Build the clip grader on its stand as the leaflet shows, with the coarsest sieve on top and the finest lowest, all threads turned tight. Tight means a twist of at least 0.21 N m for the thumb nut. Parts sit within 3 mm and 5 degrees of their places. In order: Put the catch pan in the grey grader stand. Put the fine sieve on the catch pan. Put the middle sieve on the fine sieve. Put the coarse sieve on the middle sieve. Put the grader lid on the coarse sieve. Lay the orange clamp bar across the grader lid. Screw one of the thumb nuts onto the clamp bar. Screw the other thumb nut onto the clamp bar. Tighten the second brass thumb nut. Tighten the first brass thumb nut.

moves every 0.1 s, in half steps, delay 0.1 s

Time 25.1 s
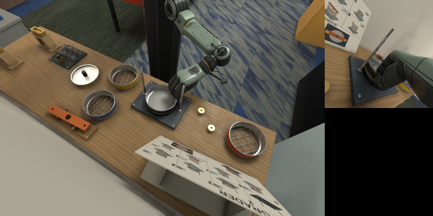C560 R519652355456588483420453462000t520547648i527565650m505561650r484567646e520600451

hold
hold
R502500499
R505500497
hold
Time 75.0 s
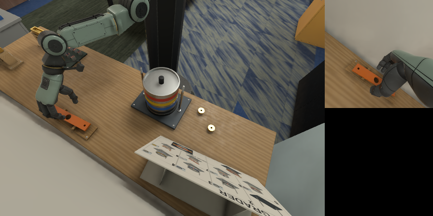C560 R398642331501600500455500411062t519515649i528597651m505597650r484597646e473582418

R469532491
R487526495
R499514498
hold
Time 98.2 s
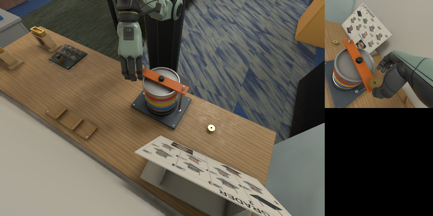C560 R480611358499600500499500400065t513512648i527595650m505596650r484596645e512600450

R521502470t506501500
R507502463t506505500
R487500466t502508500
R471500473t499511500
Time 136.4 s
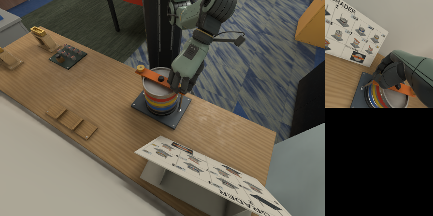C560 R524613337500600499428499431000t533557642i527569648m505578650r484573645e522597435

R492500517t491510496i500489496m500489496r500498500
Rt491511496i500487496m500488496r500498500
Rt491511495r500498500
Rm501487495r500498500
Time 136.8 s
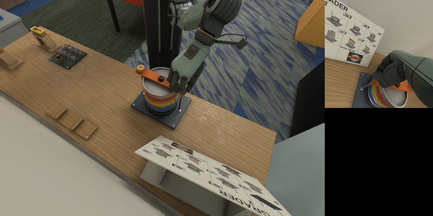C560 R523613337500600499424499435000t533558643i528570649m505577651r484569645e523597434

Rt492507497i499490496m501490496r500501501
Rt491490503i499503499m500500498r499510501
Rt488471506i500514501m500511499r500513500
Rt487466506i500515501m500512499r500517499
Rt486459506i500517501m500513500
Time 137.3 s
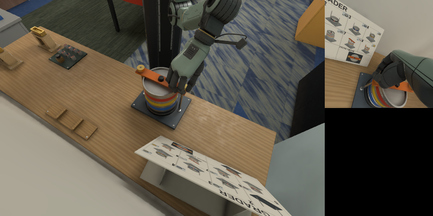C560 R523612337500600499424500435019t532546645i527582649m505586650r484583645e523597434

Rt484462503m500506500r500510500
Rt493487500
Rt499502500
Rt502508500
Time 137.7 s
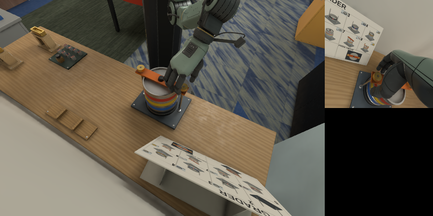C560 R522613339500600500424500435060t517513648i527592650m505592650r484592645e522597435

hold
hold
hold
hold
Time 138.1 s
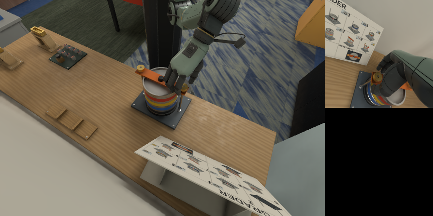C560 R522613339500600500424500435053t519520648i527592650m505592650r484592645e522597435

R500488498
R498474500
R490466506500492500500
R480464514500484500500
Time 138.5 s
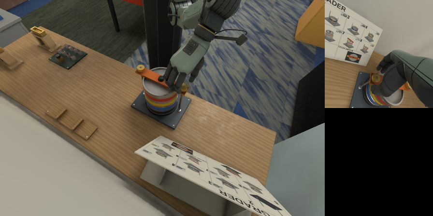C560 R522609339500600500424500435053t519520648i527592650m505592650r484592645e523597433

R466478521500474500500
R455496527500466500500
R452502532500464500500
R452500532500464500500
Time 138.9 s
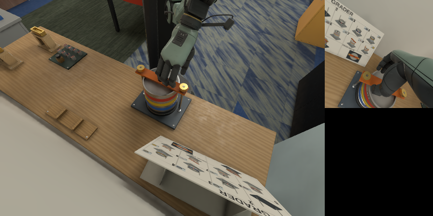C560 R514606344500600500440500420053t519520648i527592650m505592650r484592645e519598439

R452500530500462500500
R450500530500462500500
R450498530500464500500
R450496531500464502500
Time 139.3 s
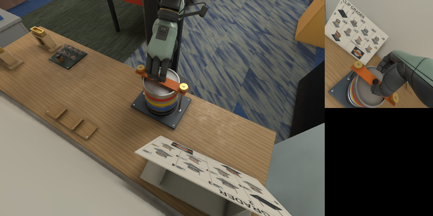C560 R502605352501600500470500405053t519520648i527592650m505592650r484592645e515600450

R450494531500464502500
R450494531500464500500
R450492530500462500500
R451492528500462500500
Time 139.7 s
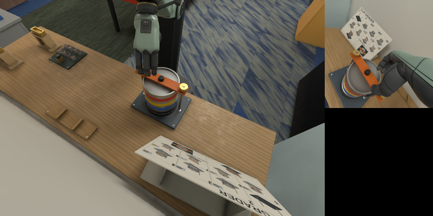C560 R490604359500600499499499400053t519520648i527592650m505592650r484592645e513600451

R452494528502464500500
R455496527502466500500
R469504518502476500500
R486514509502488500500
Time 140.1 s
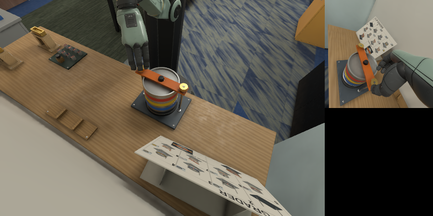C560 R481603364500600499522499402053t519520648i527592650m505592650r484592645e510599447

R495512503
hold
hold
hold
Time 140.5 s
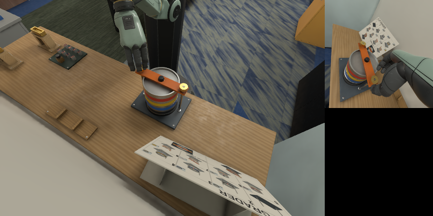C560 R480605364500600500525500403053t519520648i527592650m505592650r484592645e509599447

R500508500t500501500i500499500m500499500r500498500
R500516500t500504500i500496500m500495500r500495500
R500526500r500495500
R500532500t500504500i500496500m500495500r500495500
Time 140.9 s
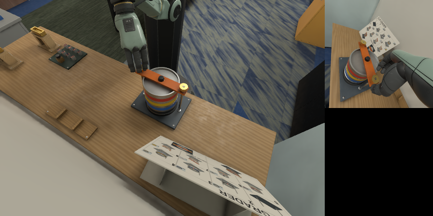C560 R480608364500600500525500403046t519523648i527588650m505588650r484588645e510599449

R500528500t500504500i500496500m500495500r500495500
R500518500i500496500m500495500r500495500
R502508500t500503500i500496500m500495500r500495500
Rt500504500i500496500m500495500r500495500
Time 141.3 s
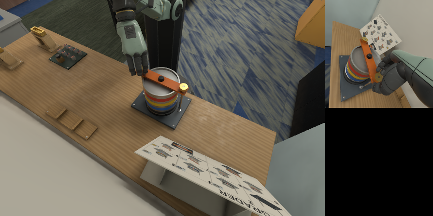C560 R480613364500600500525500403038t519526648i527584650m506582650r484583645e512600451

R500500500i500496500m500495500r500495500
Rt500504500i500496500m499500500r500495500
Rt500504500i500496500m500501500r500495500
Rt500504500i500496500r500495500
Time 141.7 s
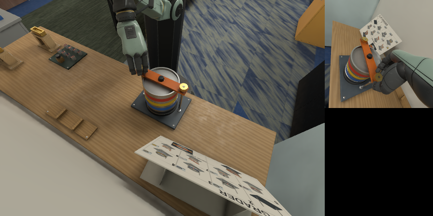C560 R480613364500600500525500403030t520531648i527579650m505580650r484576645e512600451

Rt500504500i500496500r500495500
Rt500504500i500501500r500495500
Rt500504500r500495500
Rt500499500i500498500m500499500r500501500
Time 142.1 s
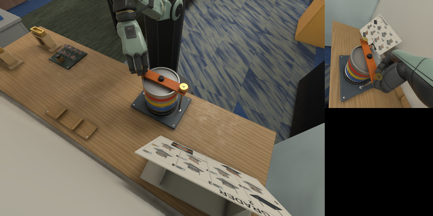C560 R480613364500600500525500403025t520535649i527579650m505581650r484569646e512600451

Rt501508498i500493499m500497499r500504500
Rt501515496i500489497m500495498
R498502500500510500500t502521494i499487496m500493498
R498502500500522500500t502520493i499487496m500494498
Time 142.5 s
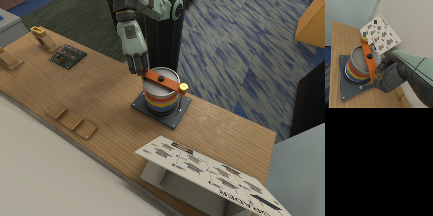C560 R480613364500600500524500403022t520537648i528576650m505579650r484573646e512600451

R496500499500534500500t502523493i499486496m500493498r500499500
R494500499500542500500t504525491i499484495m500491497
R494500499500546502500t505528490i499483495m500490497
R494500499500548502500t507529489i499483494m501489496
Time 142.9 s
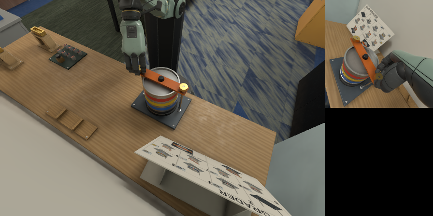C560 R481613364501600500498500400021t517538648i528575650m505580650r484572646e515600455

R494500501500550502500
R492500500500550500500
R494500501500550500500
R494500501500550502500
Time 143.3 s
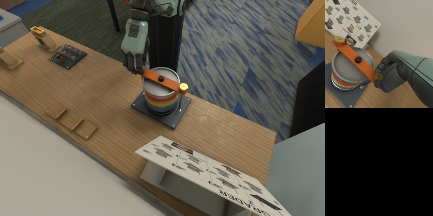C560 R481613364501600500458500409020t516538648i529575650m505580650r484572645e518600461

R494500501500548502500t510528489m500489496
R494500501502548500500
R493500503502550500500
R493500503500550500500t512528490i497483494
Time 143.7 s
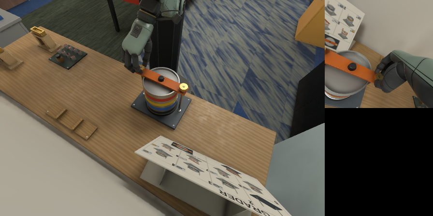C560 R481613363500600499429500430019t515538647i529575650m505580650r484572645e517600460

R493500503500550500500
R493500503502548500500
R493500504502540500500t513529489
R495500505502530500500
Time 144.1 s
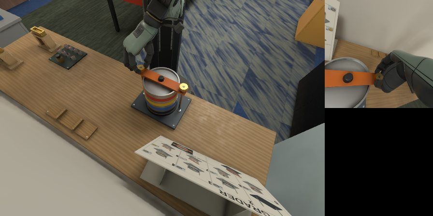C560 R481613363500600499411500454020t515538648i529575650m505579650r484572645e516600455

R494500507502518500500
R494500507
Rt514529489
hold
Rt511522493i498487496m501492497
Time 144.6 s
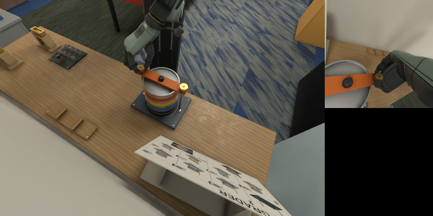C560 R481613363500600499408499462020t516538648i529574650m505580650r484572645e516600452

R494498507t503508498i499496499m500497499
Rt499500500i500501500m500501500
R494498507t499500500r500501500
Rt500500499m500501500r500502500
Rt500500499i499500500m500501500r500502500
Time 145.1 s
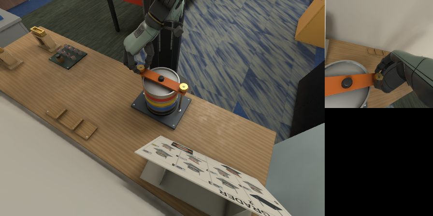C560 R481613363500600499407500462024t515536648i529577650m505581650r484572646e516600452

R499496504t500498499i499501499m500503500r500504500
R501486502t501493500i499505499m500506500r500508500
R500476500t503489501i499510499m500509500r500511500
R493468503500494500500t503488501i498513500m500510500r500511500
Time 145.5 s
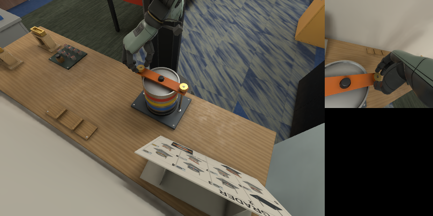C560 R480611364500600500407500463031t516532647i529581650m505584650r484577645e516600452

R486468507500486500500t502489501i499511500m501511500r500512500
R476482513500476500500t501490500i500509500m501511500r500513500
R468496515500468500500t501491500i500508500m500510500r500513500
R463496518500464500500m500505500r500508500
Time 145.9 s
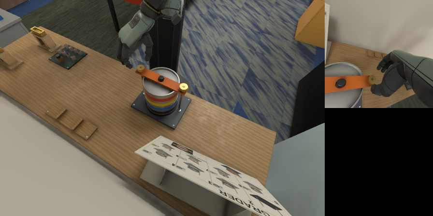C560 R477606365500600500412500453060t519518649i527595650m505598650r484593646e515600451

R463488520500462500500m500501500
R463484520500464500500m500498500
R463482518500464502500
R463478520500464502500
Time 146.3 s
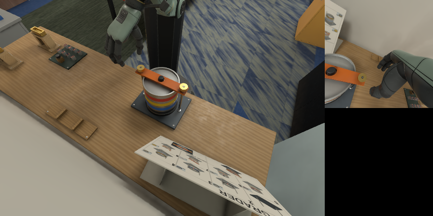C560 R469604369501600500429500430070t519512649i527600650m505602650r484601646e515600454

R463478520500464500500
R463478518500464500500
R463478516500466500500
R470482514502470500500
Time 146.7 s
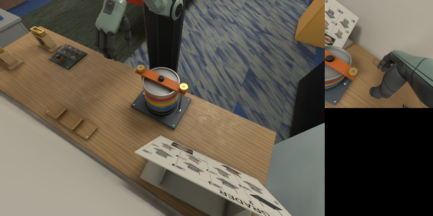C560 R460598374500600499455500411070t519512649i527601650m505601650r484601646e509599449

R477486511502476500500
R487492505500488500500
hold
hold
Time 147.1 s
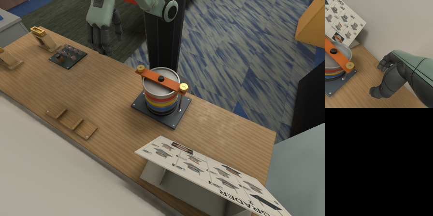C560 R455596376500600500468500405070t519512649i527601650m505601650r484601646e505599447

R502500500
hold
hold
hold
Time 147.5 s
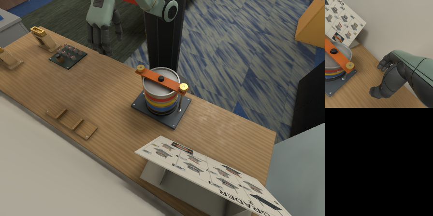C560 R455596376500600500468500405070t519512649i527601650m505601650r484601646e505599447

hold
hold
hold
hold
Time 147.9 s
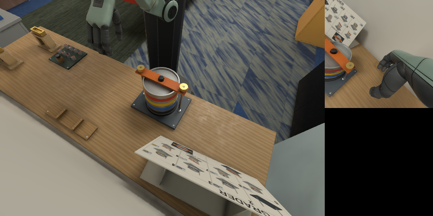C560 R455596376500600500468500405070t519512649i527601650m505601650r484601646e505599447

hold
hold
hold
hold
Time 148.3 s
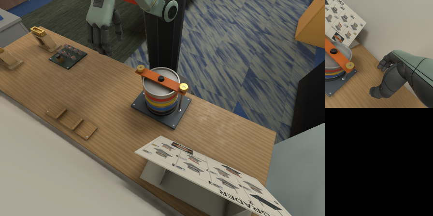C560 R455596376500600500468500405070t519512649i527601650m505601650r484601646e505599447

done
